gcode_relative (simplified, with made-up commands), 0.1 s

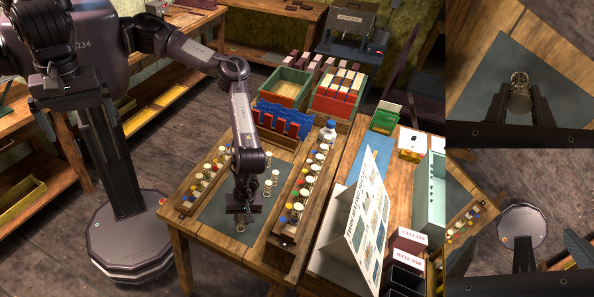R 444 -12 495, 0 0 -100, 0 -100 0, 110. L 539 345 50, 0 0 -100, -41 -91 0, 26. Base. Camera 986 46 864, -66 33 -68, 43 90 2

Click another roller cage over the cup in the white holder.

T2 G91 G1 X-8.5 Y-5.8 Z10.0 A-0.2 B-0.1 C1.0 S16.2
